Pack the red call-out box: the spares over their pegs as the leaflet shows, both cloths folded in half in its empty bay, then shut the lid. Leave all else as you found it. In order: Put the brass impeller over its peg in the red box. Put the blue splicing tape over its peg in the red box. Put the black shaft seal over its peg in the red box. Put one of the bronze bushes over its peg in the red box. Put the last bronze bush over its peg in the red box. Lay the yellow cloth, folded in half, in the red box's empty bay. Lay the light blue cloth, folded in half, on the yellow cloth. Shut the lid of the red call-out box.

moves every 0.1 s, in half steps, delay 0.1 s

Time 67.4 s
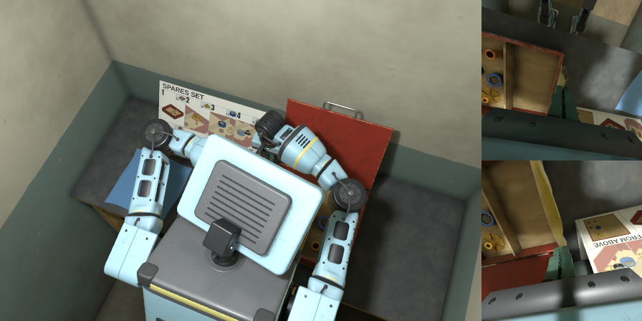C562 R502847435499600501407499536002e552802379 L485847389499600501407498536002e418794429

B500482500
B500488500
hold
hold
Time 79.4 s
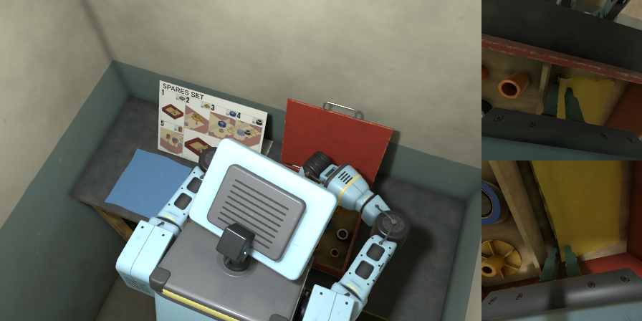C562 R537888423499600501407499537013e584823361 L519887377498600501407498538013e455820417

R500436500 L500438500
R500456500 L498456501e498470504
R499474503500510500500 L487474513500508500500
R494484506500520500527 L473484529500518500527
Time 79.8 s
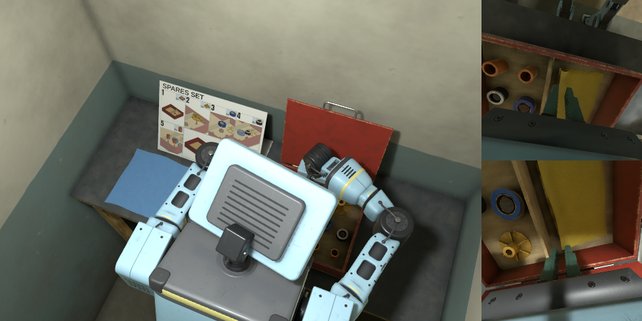C562 R537876422499600500407499537013e585817362 L519874377499600500407499538013e454813418

R491488508500528500500 L459488540500528500500
R492488510500534500500 L450488549500534500500
R492486510500536500500 L448488552500536500500
R492486510498534501500 L449488554498536501500
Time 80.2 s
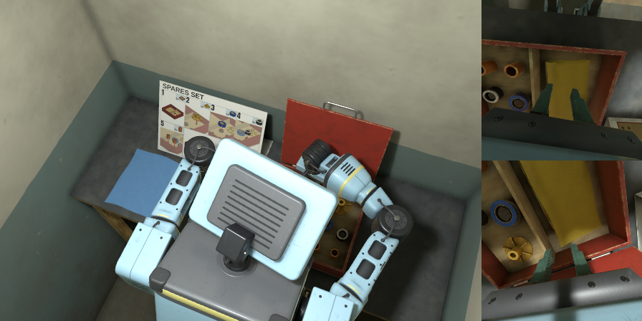C562 R536872424499600501416499555040e584816363 L511871385499600501416499554040e444811423

R492486510498534501500 L448486552498536501500
R492486510499536498500 L446486554500536500500e426486514
R489486509499536498500 L446486554500536500500e428486511
R489486509500534500500 L448488552500536500500e431490507
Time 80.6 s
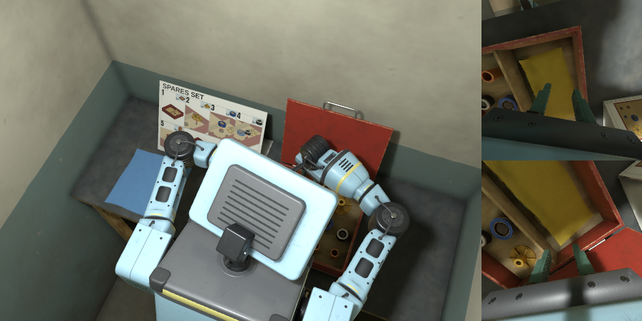C562 R534869426500600500434500575040e581815365 L500868397500600500434500575040e429809427

R492488510500534500500 L448488552500536500500e431492504
R492484510500534500500 L450486551500536500500
R493488507498530501500 L458490542498530501500
R494490506500522500500 L470492531500522500500
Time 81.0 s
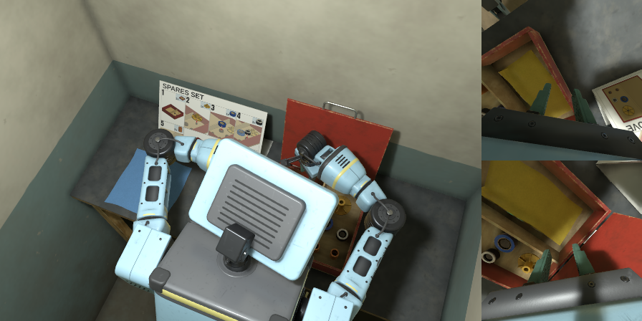C562 R532866428500600500455500589040e579813367 L488865408500600500456500590040e414807427

R498496504500512500500 L483496518500512500500
hold
hold
hold
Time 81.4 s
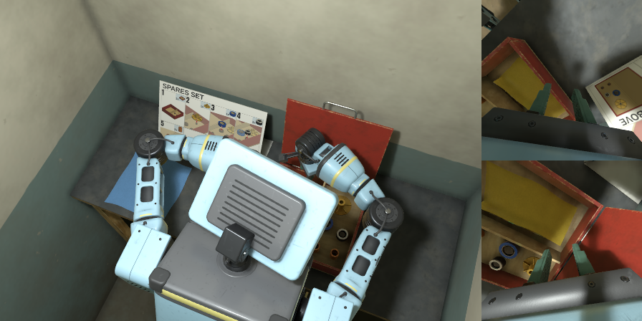C562 R531865429500600500465500594040e578813367 L484864412500600499466501594040e408807427

hold
B500500501
B500500509
B500500523
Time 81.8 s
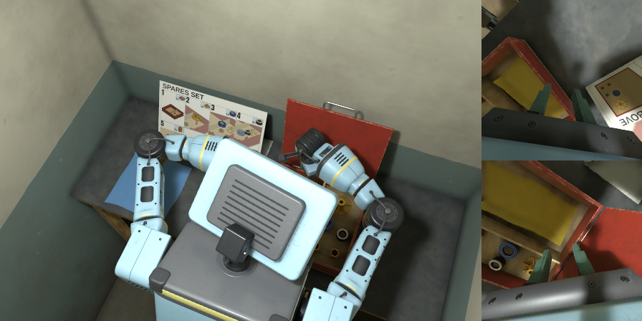C562 R530865430500600500464500593040e577813368 L483864412500600499465500594040e408807427

B500500540
B500500554
B500500563
B500500568
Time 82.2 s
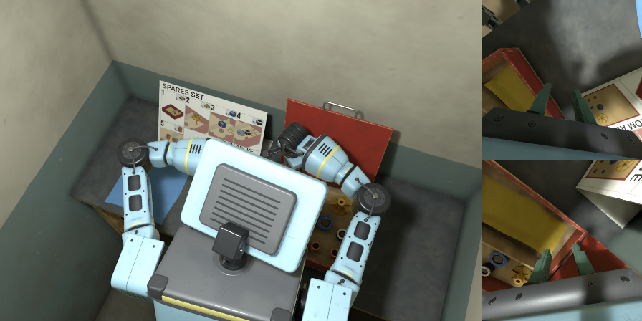C562 R515865436500600500453500588040e571813379 L470864413500600499454500589040e396807420

B500500569
B500500565
B501500556
B501500543
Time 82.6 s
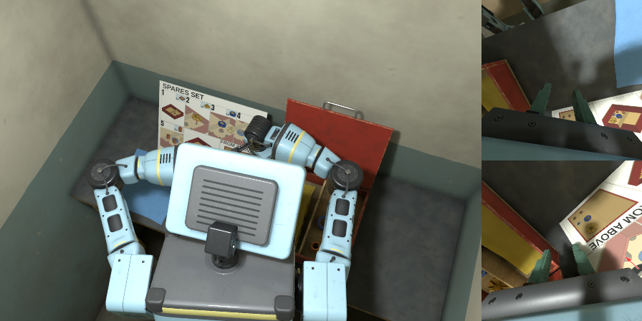C562 R486865443500600500435500576040e551813401 L447864411500600499435501576040e371807399

B500500528
B500500513
B502504511
B506510522
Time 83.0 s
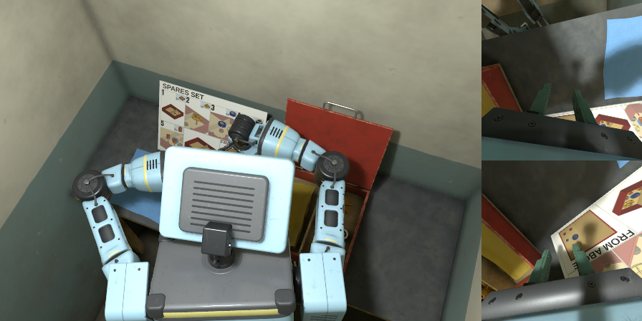C562 R478865444500600500431500572040e546813406 L442864410500600499431501573040e366807394

B511517540
B515523555
B517528564
B517530568
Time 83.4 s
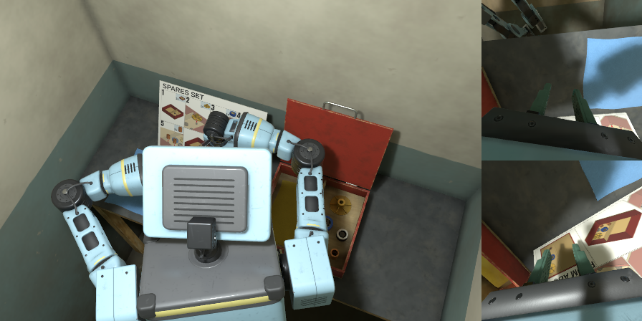C562 R452865449499600500422500563040e528813417 L421864410500600499423500563040e351807386

B517530568
B516527564
B513523554
B510517540
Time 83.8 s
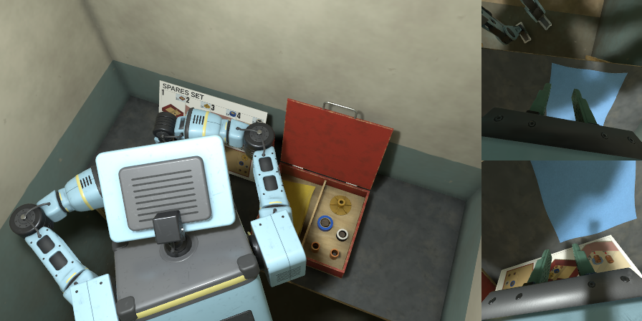C562 R412865449500600500411500546040e492813433 L388864405501600500412501547040e325807368

L504498499 B506509523
hold
hold
hold
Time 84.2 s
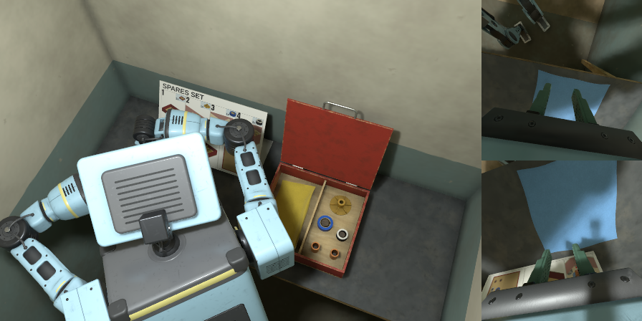C562 R400865447500600500409500541040e477813437 L379864402501600500409501542040e316807358

hold
hold
hold
hold
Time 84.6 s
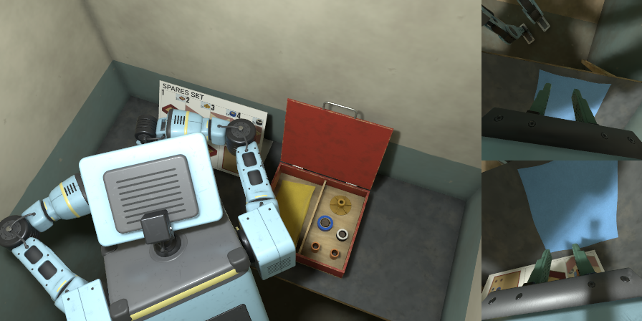C562 R401865447500600500409500541040e478813437 L380864402500600499409501542040e316807359

R497514505 L497514505
R493530515 L493530513
R487550524 L487548522500498500500
R483562531 L483562529
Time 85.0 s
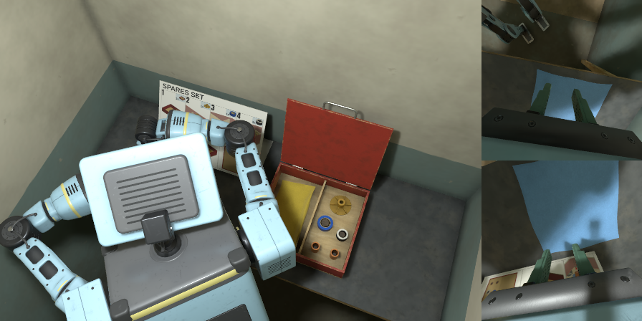C562 R400869449500600500409500541040e477814437 L379868404500600499409501542040e316809359

R480574535500498500500 L481574533
R480578536 L480578535502498500500
R480574535 L482574533e510532508
R482566533502498500500 L483566529
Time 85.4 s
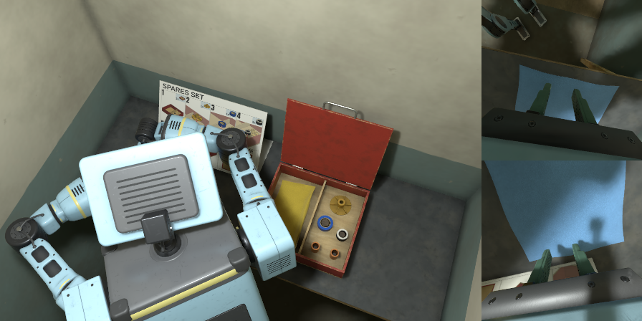C562 R396885457500600499408500540040e470821434 L375884411500600500408500540040e318817360

R486550526 L487550524
R490534516 L491534514500498500500
R496518507 L496516507
L500506502
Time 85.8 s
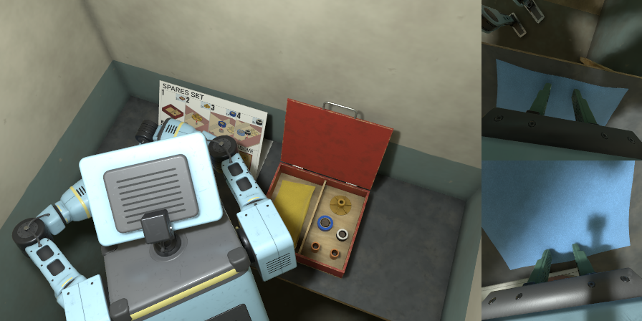C562 R393895461500600500408500539040e463827431 L372894415500600500408500539040e320822362

hold
R500500500
hold
R498506500 L500506500
R498512502500502500500 L500510500
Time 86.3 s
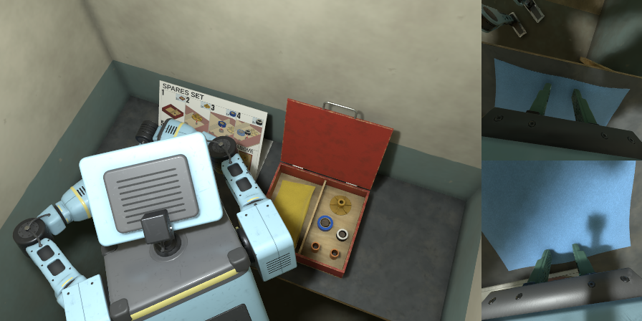C562 R393895462500600500408500539040e463827430 L372894415500600500408500539040e320822362

R500514500 L500512498
R500510500 L500510500
R500512500 L500510500
L500512500
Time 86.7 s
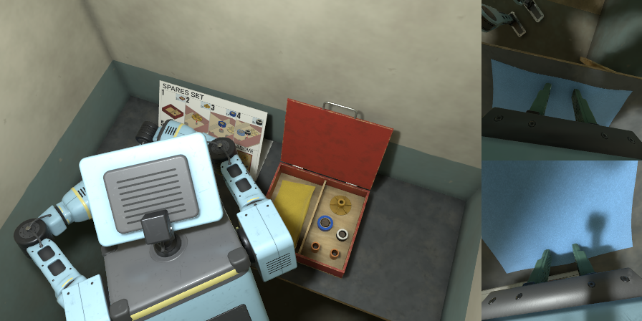C562 R393896462500600500408500540040e462828430 L372896415500600500408500539040e320823362

R500510500
L500510500
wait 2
R500510498500500500492 L500510500500500500492
R498510498498500500500 L498508498
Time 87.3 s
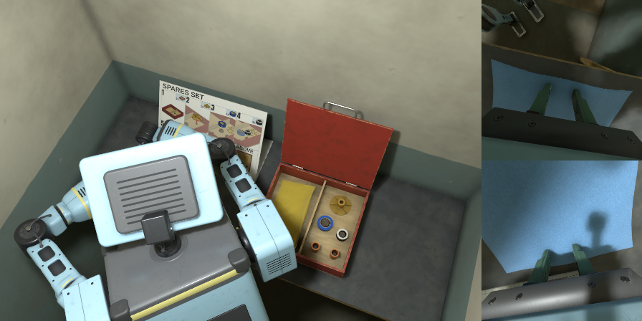C562 R393896462500600501408500540040e462828430 L372896415500600500408500539040e320824362

R497508495 L497508495500500500492
R497508495498500500492
R497508495 L495510495500500502492
R497508493500500500492
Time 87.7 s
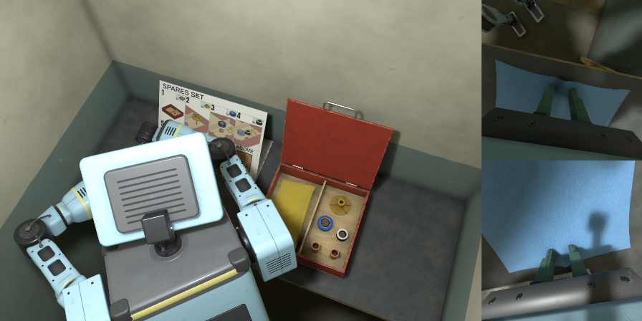C562 R393896461501600500408501540026e461828430 L373896415500600500408500540022e320824361

L495508493500500500492
R497510493498500500492
R498510491 L493510492498500502495
R498510491498498500495 L493510492498500502500
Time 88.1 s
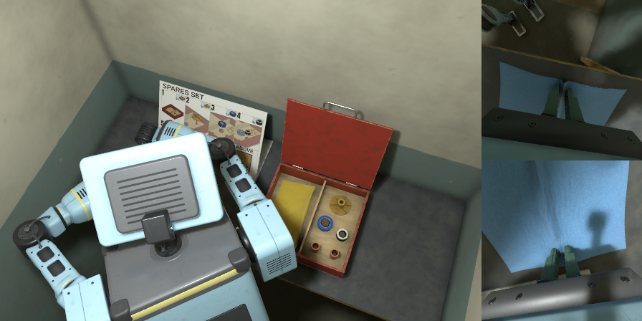C562 R393896461501600501409500541012e461828430 L372896414500600501408500539008e319824361

R498508491 L495510493498500502497
R497508493498500502497
L495510495498500502497
R498508498498500500497
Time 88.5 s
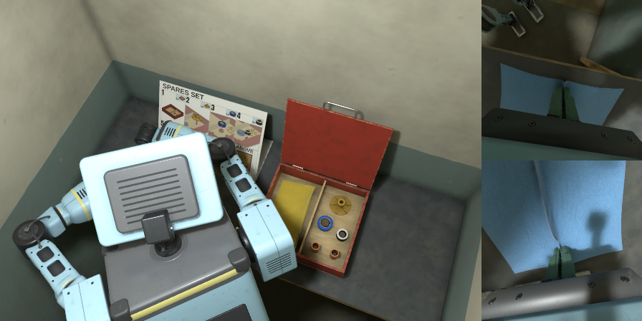C562 R392896460500600501408500540003e462828430 L372896414500600501408500539003e319824361

hold
hold
R498488498 L495490495
R498466498 L495466495
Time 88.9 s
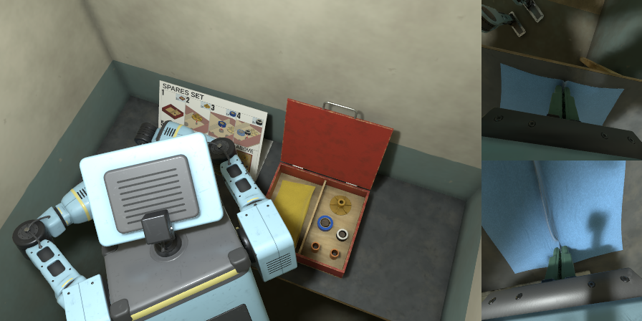C562 R392896460501600500408501540002e461828430 L372896414500600500408500539003e319824361

R500434500 L498434500500500500500
R502416500 L500418498
R502410502 L500410498e494450499
R500410500500498500500 L500412498e496448499
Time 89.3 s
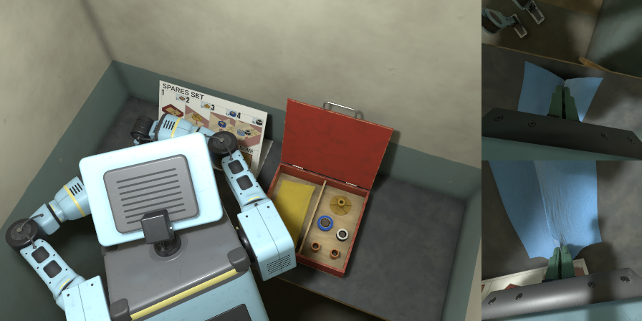C562 R392880460500600500408500540002e464819432 L372879414500600500408500539003e317815360

R498410500500494500500 L505412495500496500500
R494412499500490500500 L512414490500490500500
R487418493500480500500 L521418480498480500500
R482428488500470500500 L531428472498470500500
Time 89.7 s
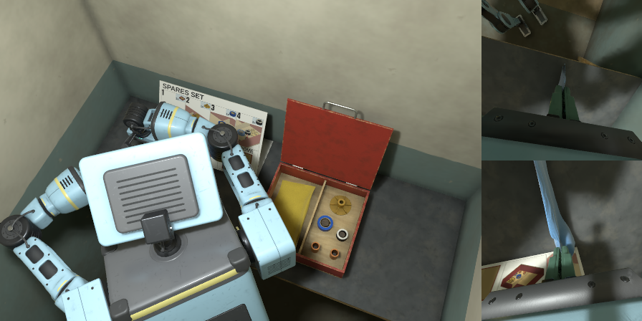C562 R391863459500600500406500535002e464812433 L373862412500600501406500535003e317808360

R479446485500464498500 L537446469500464500500
R477460483500464500500 L539460472500464500500e514468511
R476472480502464500500 L541474472498464500500
R476480480502464500500 L541480474498462500500
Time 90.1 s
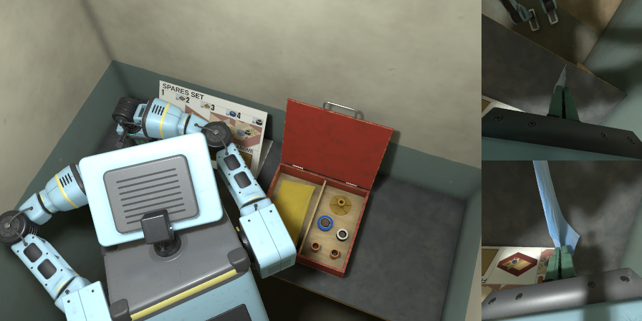C562 R386852456500600500400500510002e459805431 L381851406500600501400499510003e318801361

R477486476500462500500 L540486476500462500500
R477488474500464500500 L540490478500464500500
R477492472500464500500 L539492482500464500500
R477494472500464502500 L538492484500464500500
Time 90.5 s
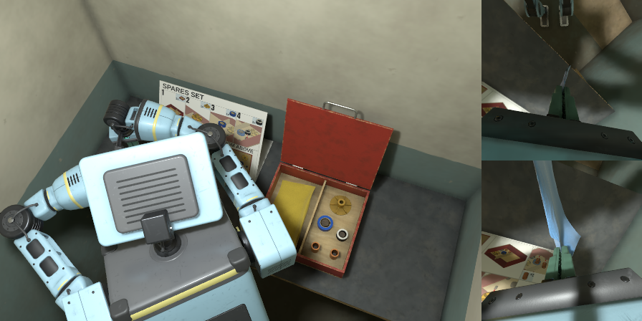C562 R381848451501600500402501482002e455803428 L390848401499600500402499482003e322797364

R481494473500468502500 L536492487498468498500
R485494476500474500500 L529494490498474498500
R491498486500486500500 L515498495500486500500
hold
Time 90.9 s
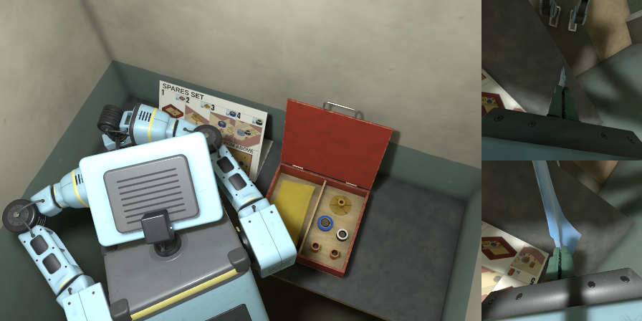C562 R378847445500600500408500461002e452802426 L397847399499600500408500461003e326795367

hold
hold
hold
hold
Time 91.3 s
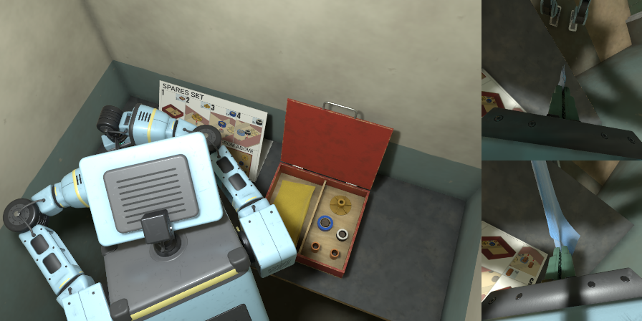C562 R378847445500600499408500461002e452802426 L397847399499600500408499461003e327795368

hold
hold
B500500499
B499499494
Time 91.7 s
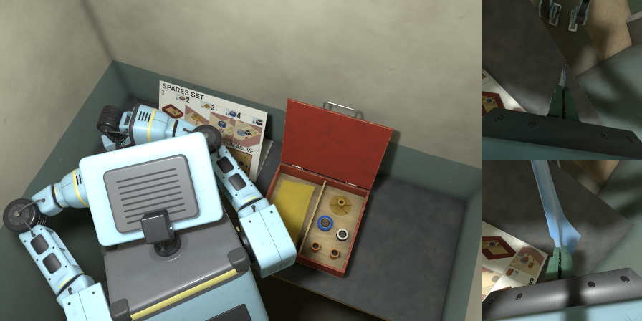C562 R378847445500600499408500461002e452802426 L397847399499600500408499461003e327795368

B497496484
L502500498500498500500 B494494472
B492492460
B489490450
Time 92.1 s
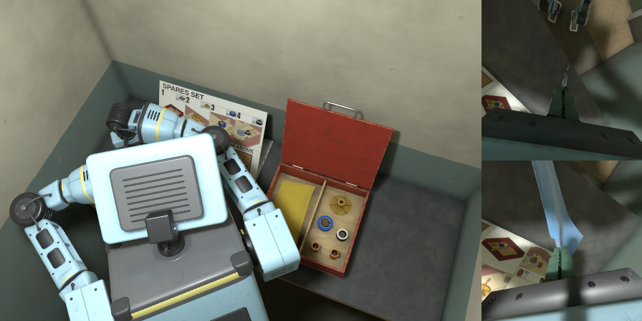C562 R390847449500600499405500469002e463802424 L406847401499600500405500468003e334795376

B488488442
B486487434
B485485428
B484485424
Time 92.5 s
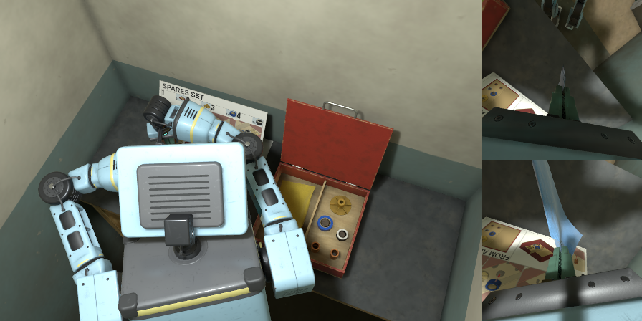C562 R419847453500600499401500485002e483802418 L426847403499600500401499484003e348795388

B484485422
B483485421
B484484423
B485485426
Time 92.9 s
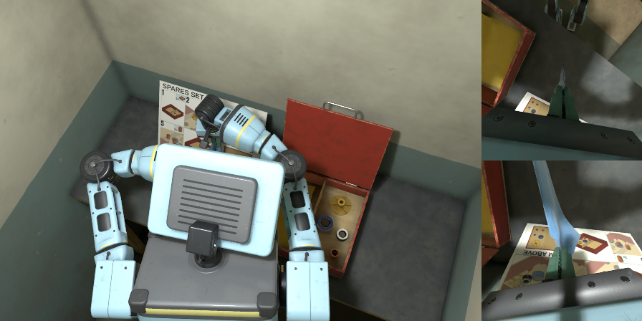C562 R460847451500600499400500508002e513802402 L455847401499600501400499507003e375795404

B486486431
B487488438
B488489446
B490491455
